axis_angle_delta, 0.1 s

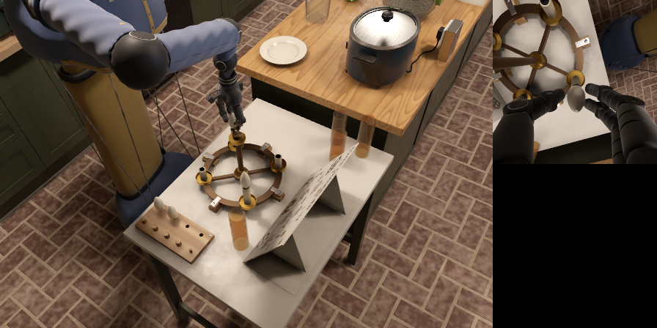R 554 -66 166, 1 0 -100, -85 52 -1, 34, tips 0 -29 177, 15 27 178, -15 27 178. Base. Camera 1180 -1000 1255, -34 54 -77, 88 46 -7

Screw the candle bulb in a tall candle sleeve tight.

position: 0.0 0.1 0.1; rotation: 0.00 0.00 1.00 25.0; thumb: 0.0 0.0 0.0; index: 0.0 0.0 0.0; middle: 0.0 0.0 0.0
base: 0.0 0.0 0.0
